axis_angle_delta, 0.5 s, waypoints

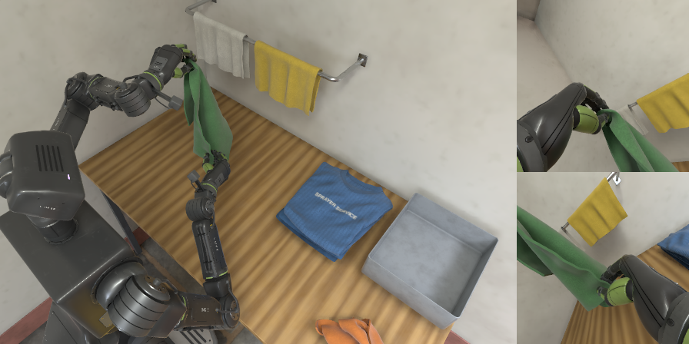R 495 76 1073, 37 91 -17, 93 -36 9, 0, tips 14 42 123, 18 59 125, 4 55 125, -13 50 121, -28 53 110. L 529 144 1367, 78 23 -58, -55 -17 -82, 0, tips 16 -45 121, 21 -61 126, 3 -59 125, -12 -53 121, -27 -55 110. Base. Camera 11 -575 1924, 48 43 -76, 67 -75 0

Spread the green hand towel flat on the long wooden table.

right position: 1.4 -3.6 -0.2; rotation: -0.97 0.00 0.25 13.3; gripper: 0.0; thumb: 0.6 3.2 -1.8; index: 0.2 -2.3 -0.9; middle: 0.1 -1.0 -0.4; ring: 0.0 -0.1 0.0; little: 0.0 -0.1 0.0
left position: 1.0 2.4 -2.4; rotation: -0.18 0.60 -0.78 5.8; thumb: 0.3 -2.6 -1.5; index: -0.2 2.3 -1.0; middle: 0.1 1.0 -0.5; ring: 0.0 -0.1 0.0; little: 0.0 0.0 0.0
base: 0.0 0.0 0.0
